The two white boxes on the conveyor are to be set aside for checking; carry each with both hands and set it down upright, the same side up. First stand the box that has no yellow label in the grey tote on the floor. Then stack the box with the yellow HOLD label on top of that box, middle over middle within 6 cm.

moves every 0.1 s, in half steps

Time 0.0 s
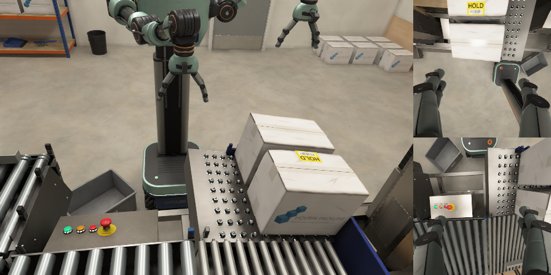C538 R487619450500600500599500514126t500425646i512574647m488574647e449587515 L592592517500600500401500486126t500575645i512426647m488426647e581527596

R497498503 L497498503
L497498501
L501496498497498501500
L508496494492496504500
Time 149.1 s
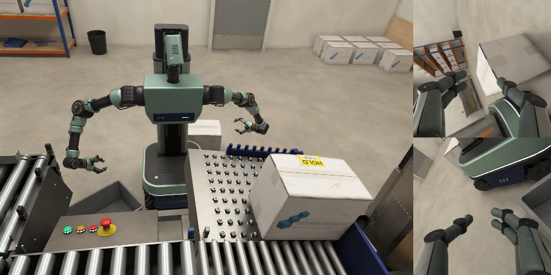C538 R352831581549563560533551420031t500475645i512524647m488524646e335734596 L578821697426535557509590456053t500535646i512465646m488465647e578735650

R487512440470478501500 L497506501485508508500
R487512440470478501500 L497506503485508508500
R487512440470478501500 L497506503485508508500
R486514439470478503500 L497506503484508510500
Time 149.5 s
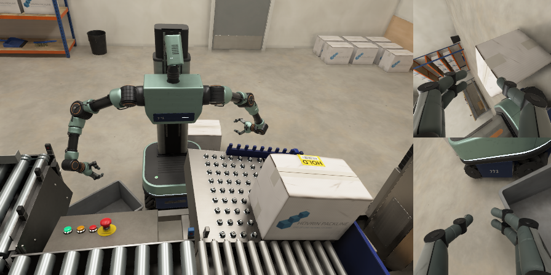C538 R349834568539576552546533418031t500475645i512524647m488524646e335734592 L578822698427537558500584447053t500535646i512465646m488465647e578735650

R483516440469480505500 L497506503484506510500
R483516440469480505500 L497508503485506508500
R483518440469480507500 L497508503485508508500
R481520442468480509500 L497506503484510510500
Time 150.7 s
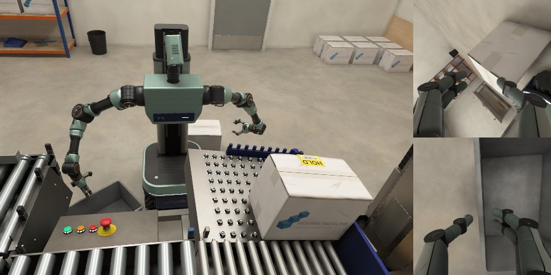C538 R337847538513598513569500428031t500475645i512524647m488524646e337738591 L576827700429541558478564427053t500535646i512465646m488465647e576737651

hold
R500502500
R500516500
R499530502
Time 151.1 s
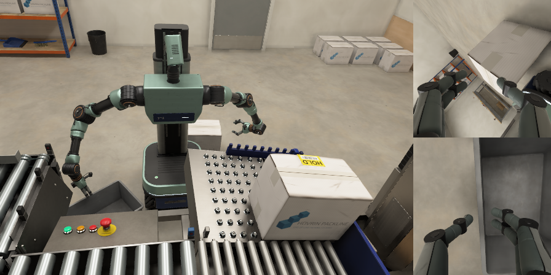C538 R337849538513598513569500428031t500475645i512524647m488524646e338740591 L576827699429541558478564427053t500535646i512465646m488465647e576737651

R501542503
R500546500
R502546501
R501546503
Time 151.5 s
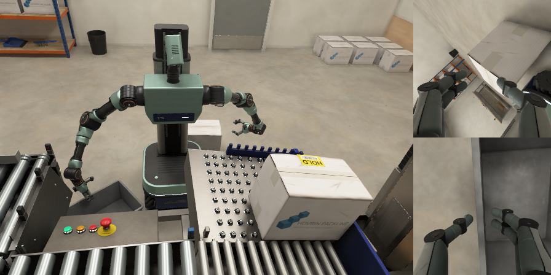C538 R337859539514598513569500428031t500475645i512524647m488524646e345751591 L576827699429541558478564427053t500535646i512465646m488465647e576737651

R501538503
R502528501
R502514501
hold
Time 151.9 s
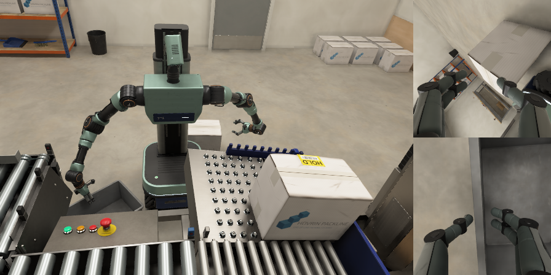C538 R338864539513598513569500428031t500475645i512524647m488524646e349756589 L576827700429541558478564427053t500535646i512465646m488465647e576737651

R500500500
Rt500504500i500496500m500496500
Rt500505500i500495500m500495500
Rt500505500i500495500
Rt500505500i500495500m500495500
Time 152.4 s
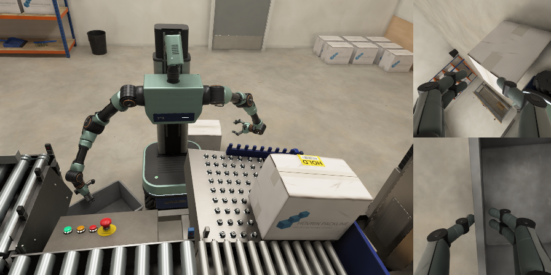C538 R338864539513598513569500428022t500480645i512519647m488519646e350756589 L576827699429541558478564427053t500535646i512465646m488465647e576737651

Rt500505500i500495500m500495500
Rt500505500i500495500m500495500
Rt500505500i500495500m500495500
Rt500505500i500495500m500495500
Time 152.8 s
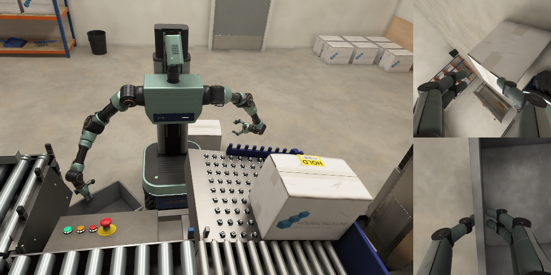C538 R338864539513598513569500428011t500486645i512514647m488514647e350756589 L576827699429541558478564427053t500535646i512465646m488465647e576737651

Rt500505500i500495500m500495500
Rt500505500i500495500m500495500
Rt500505500i500495500m500495500
Rt500505500i500499500m500499500
Rt500505498i500495498m500495498
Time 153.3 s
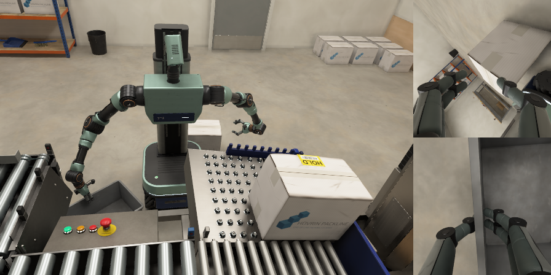C538 R338864539513598513569500428002t500491646i512510647m488510647e349756589 L576827700429541558478564427053t500535646i512465646m488465647e576737651

Rt500514492i500487494m500487494
Rt500523485i500480489m500480489
Rt500524485i500479489m500479489
Ri500479489m500479489
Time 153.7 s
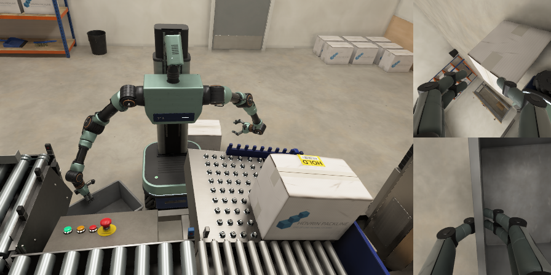C538 R338865539514598513569500428000t500494644i512508646m488508646e350756589 L576827699429541558478564427053t500535646i512465646m488465647e576737651

hold
hold
R489496507501496503500
R478496516
R460496536
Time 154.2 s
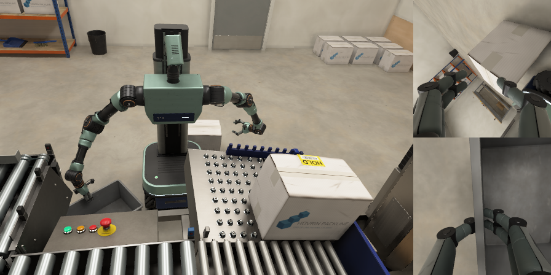C538 R336864540514598512570499429000t500494644i512508646m488508646e349755590 L576827700429541558478564427053t500535646i512465646m488465647e576737651

R447496550502500501500
R442496566504502501500
R447496569504506501500
R454496574504508501500
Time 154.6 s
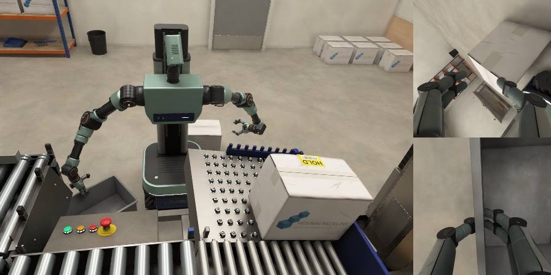C538 R326865552515598512568499427000t500494644i512508646m488509646e345751593 L576827699429541558478564427053t500535646i512465646m488465647e576737651

R461496578504510501500
R471496579504514501500
R476496583504516501500
R484496585504516501500
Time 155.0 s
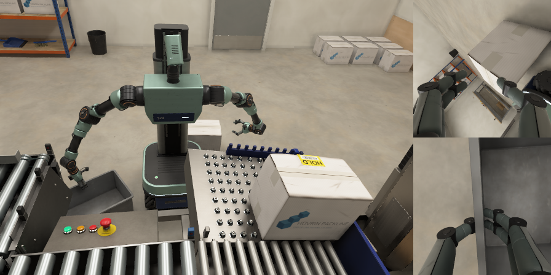C538 R320865568517598512561499421000t500494644i512508646m488509646e342745599 L576827700429541558478564427053t500535646i512465646m488465647e576737651

R491496583504516499500
R498496573504516499500
R502496559502514501500
R504496541502512501500
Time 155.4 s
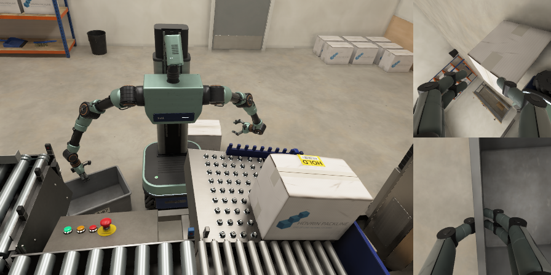C538 R319865583519598510551499414000t500494644i512508646m488508646e341741606 L576827700429541557478564427053t500535646i512465646m488465647e576737651

R502496528504508501500t500521487i500478489
R502496513504504501500
R500496506
hold
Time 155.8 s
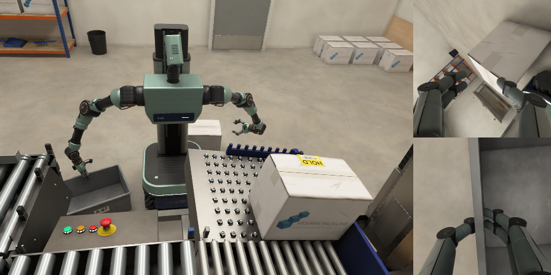C538 R320865587519598510548499412000t500494644i512508646m488508646e341740607 L576827700429541558478564427053t500535646i512465646m488465647e576737651

hold
R500498500502500501500t500511494i500489495m500489495
R500498500500500500500t500501500i500499500m500499500
R500500500t500499500i500501500m500501500
R500496500t500498500i500503500m500503500
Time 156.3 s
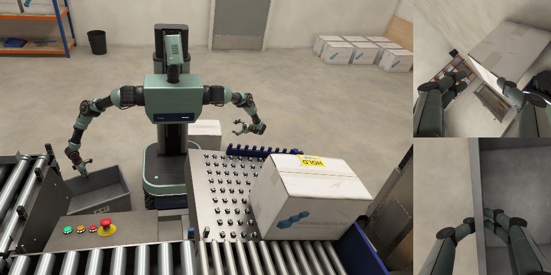C538 R320864587519598509548499412001t500492645i512510647m488510646e341740607 L576827700429541558478564427053t500535646i512465646m488465647e576737651

R498482499t500497500i500503500m500503500
R498470499t500491500i500508500m500508500
R499474497t500484500i500512500m500514500
Rt500484499m500511500 L501498498
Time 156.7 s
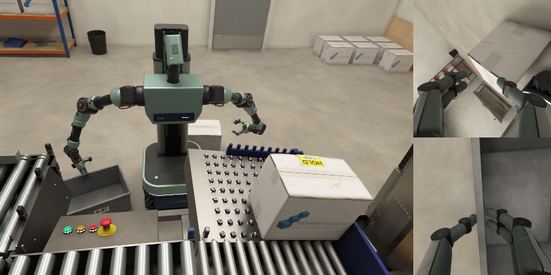C538 R319860587519598510548499412018t500482645i512517647m488517646e338735607 L576827700429541557478564427053t500535646i512465646m488465647e576737651

hold
Rt500497500m500502500
Rt500502501
Ri500501500
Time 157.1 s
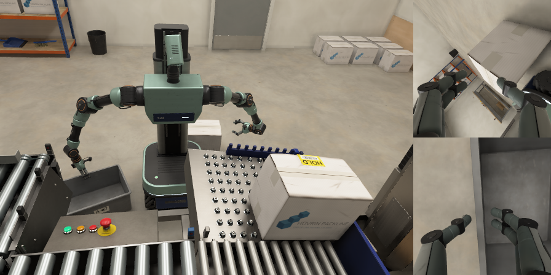C538 R319860587519598510548499412034t500473645i512523647m488524647e338734607 L576827699429541557478564427053t500535646i512465646m488465647e576737651

R500486500
R498464499t500501500
R504454480503494499500
R519456447504482493500
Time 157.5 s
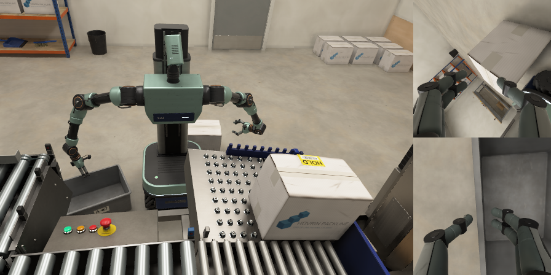C538 R319854585519598510549500413032t500475646i512524647m488524647e334726604 L576827699429541558478564427053t500535646i512465646m488465647e576736651

R527466420505470491500
R531474407506464494500
R533482401505464497500
R530488405503464505500
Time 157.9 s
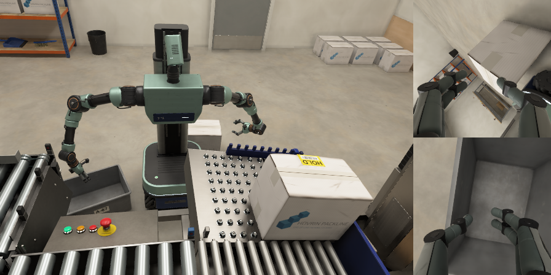C538 R326848567520596519569500427032t500475645i512524647m488524647e332726595 L576827699429541558478564427053t500535646i512465646m488465647e576737651

R526492410502466513500
R523494413504468520500
R520494422504474526500
R514492433503482532500
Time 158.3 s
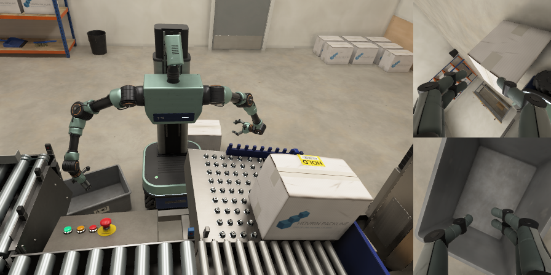C538 R330847549502597525583512445032t500475645i512524647m488524647e336737592 L576827699429541558478564427053t500535646i512465646m488465647e576736651

R512488441501488536500
R513484443501492538500
R514480448496498539500
R515476452494504538500
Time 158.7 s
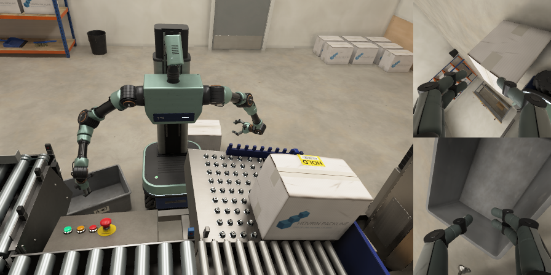C538 R333844536475594524579534450032t500475645i512524647m488524647e344749591 L576827699429541558478564427053t500535646i512465646m488465647e576736651

R518474455491510537500
R522476457487512534500
R528480456484516531500
R535486456483520528500
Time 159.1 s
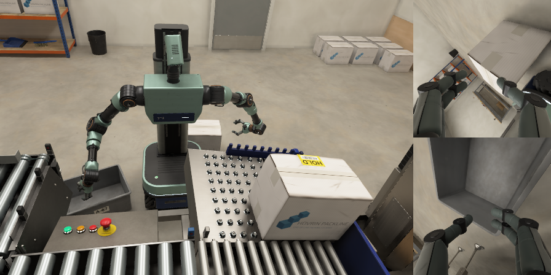C538 R337838527454587519564547439032t500475645i512524647m488524647e354761589 L576827699429541558478564427053t500535646i512465646m488465647e576736651

R545504457480520523500
R555530458478522518500
R554544467482518511500
R547546477487512507500
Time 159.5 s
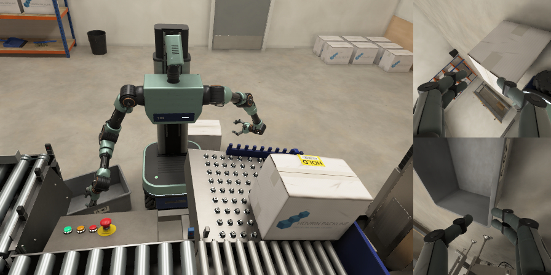C538 R347843518446583515547545424032t500475645i512524647m488524647e372773585 L576827699429541558478564427053t500535646i512465646m488465647e576736651

R528534490492506504500
hold
R502504501
hold
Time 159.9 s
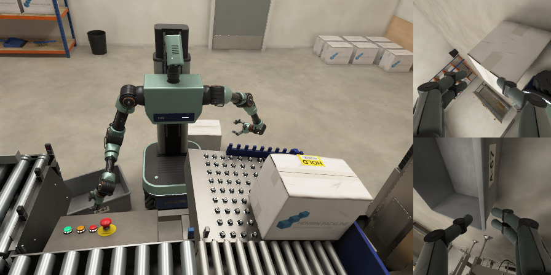C538 R351847517445582514544543421032t500475645i512524647m488524647e378775584 L576827699429541558478564427053t500535646i512465646m488465647e576736651

hold
R500500500
hold
R498502499
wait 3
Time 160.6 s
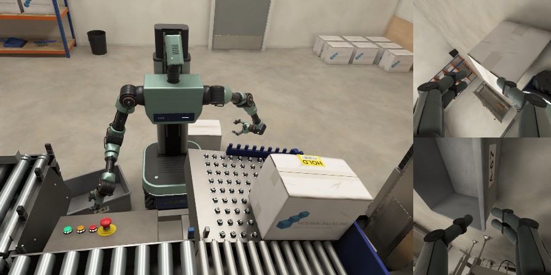C538 R351848517445582514544543421032t500475645i512524647m488524647e378775584 L576827699429541558478564427053t500535646i512465646m488465647e576737651

R495514503
R490532505
R487542507
R486544506
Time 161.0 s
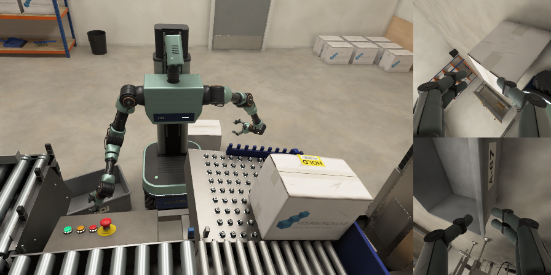C538 R349853518445582514544543421032t500475645i512524647m488524647e379776583 L576827699429541558478564427053t500535646i512465646m488465647e576737651

R485546508
R487546508
R489538507
R492526504
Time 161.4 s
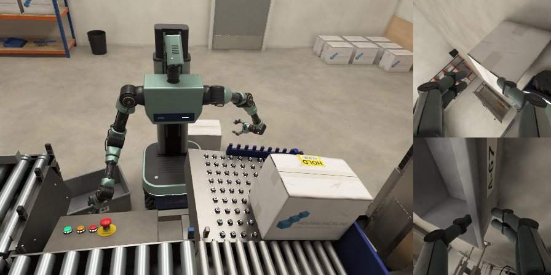C538 R346863519444582514544543421032t500475645i512524647m488524647e380776580 L576827699429541558478564427053t500535646i512465646m488465647e576736651

R497512503
R499504502
hold
Rt500504500i500495500m500496500
Rt500505500m500495500
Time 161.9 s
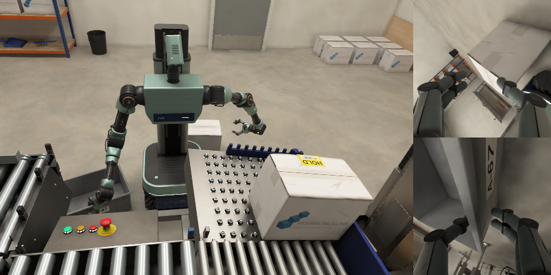C538 R346864520445582514544543421031t500475645i512523647m488523646e381776580 L576827699429541558478564427053t500535646i512465646m488465647e576736651

Rt500505500i500495500
Rt500505500i500495500m500495500
Rt500505500i500495500m500495500
Rt500505500i500495500m500495500
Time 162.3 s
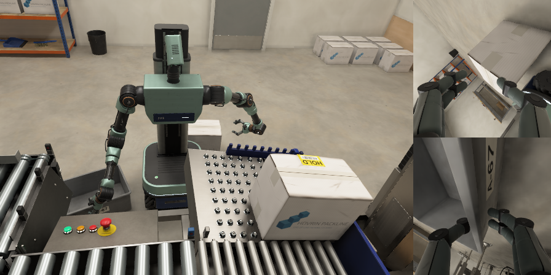C538 R346864520445582514544543421018t500482645i512517647m488517647e381776580 L576827699429541558478564427053t500535646i512465646m488465647e576736651

Rt500505500i500495500m500495500
Rt500505500i500495500m500495500
Rt500499500i500494500m500495500
Rt500499500i500494500m500495500
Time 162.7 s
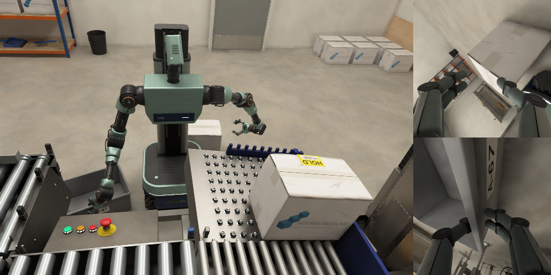C538 R346864520445582514544543421009t500485646i512511647m488512647e381776580 L576827699429541558478564427053t500535646i512465646m488465647e576736651

Ri500494500m500495500
Ri500494500m500495500
Rt500501500i500499500m500497500
Rt500511496i500493496m500494497
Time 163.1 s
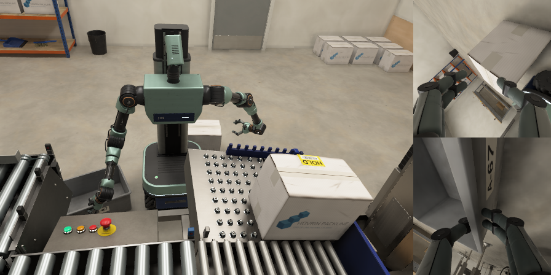C538 R346864520445582514544543421006t500484646i512506647m488507647e381776580 L576827699429541558478564427053t500535646i512465646m488465647e576736651

Rt500521490i500486492m500487493
Rt500528485i500480489m500482490
Rt500525486i500480489m500487492
Rt500525486i500479489m500487493
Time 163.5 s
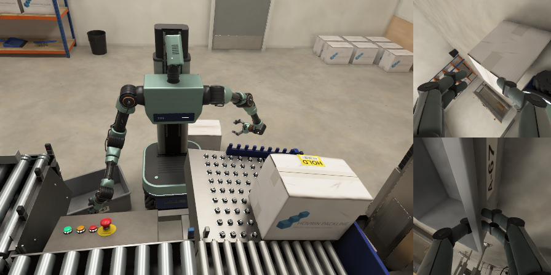C538 R346865520445582514544543421000t500487645i512506646m488501644e381776580 L576827699429541558478564427053t500535646i512465646m488465647e576736651

hold
hold
R501500511
R502500528501502503500
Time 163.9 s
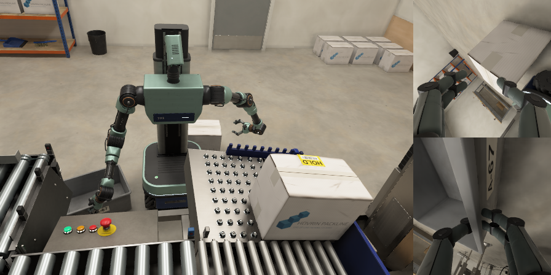C538 R346864521445583513544542421000t500488645i512506646m488502644e380776581 L576827699429541558478564427053t500535646i512465646m488465647e576736651

R501500559501504504500
R497500583500504508500
R496500595501504509500
R495500597502502507500
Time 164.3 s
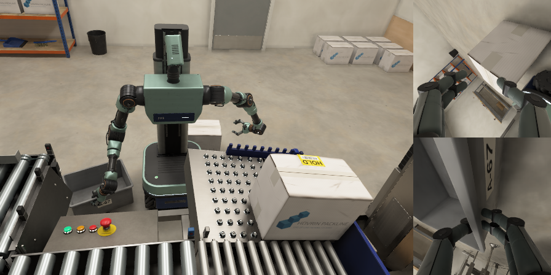C538 R346864537442581513541542419000t500488645i512506646m488502644e378775594 L576827699429541558478564427053t500535646i512465646m488465647e576736651

R494500594502500507500
R493500596502500507500
R492500594502502507500
R490500591
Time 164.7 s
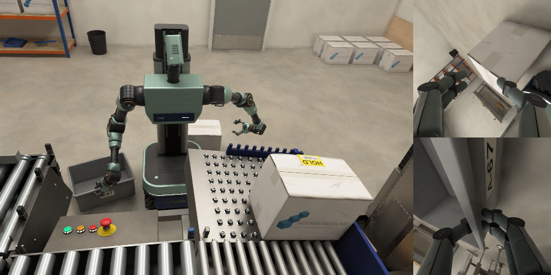C538 R345865556440579513539543418000t500488645i512506646m488502644e376770609 L576827699429541558478564427053t500535646i512465646m488465647e576736651

R489500595503504505500
R489500591503506503500
R486500592503506503500
R486500592503508503500
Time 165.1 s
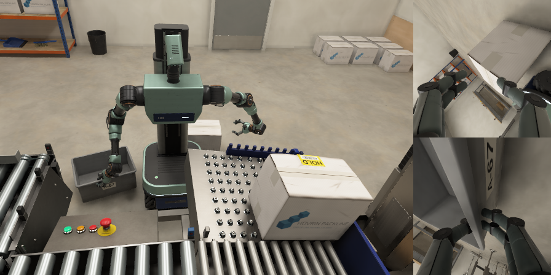C538 R342865575441579515536543417000t500488645i512506646m488502644e372763621 L576827699429541558478564427053t500535646i512465646m488465647e576736651

R483500593506510502500
R481498588504512499500
R476498589504514499500
R473500586506516500500
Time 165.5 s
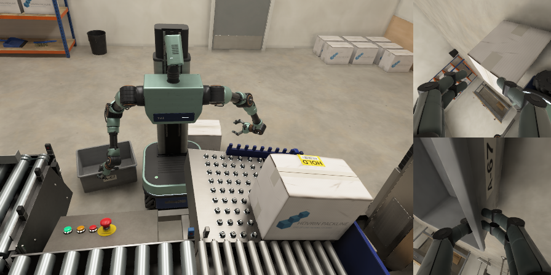C538 R338865594443580521529543414000t500487645i512506646m488502644e368755628 L576827699429541557478564427053t500535646i512465646m488465647e576737651

R471498585507518498500
R469498585506520495500
R468498584506522494500
R466498584506524494500
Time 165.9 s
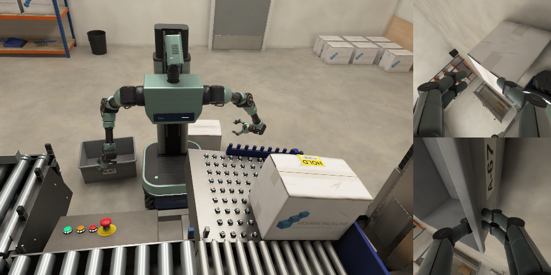C538 R332865612451581531517544412000t500487645i512506646m488502644e362748631 L576827699429541557478564427053t500535646i512465646m488465647e576737651

R464498583505526491500
R466498584505526491500
R466498582505526489500
R471498581505528489500
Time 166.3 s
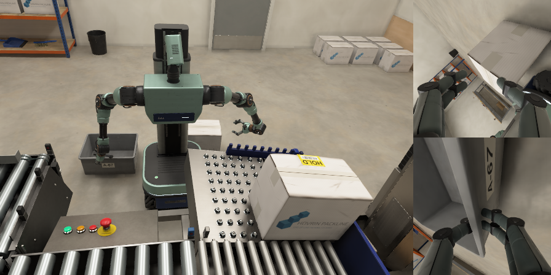C538 R325865629463584540503544410000t500488645i512506646m488502644e356741631 L576827699429541557478564427053t500535646i512465646m488465647e576737651

R472498583504528487500
R478498585505528485500t500524487m500485492 L500498500
R483498583503528484500
R488498584503528484500
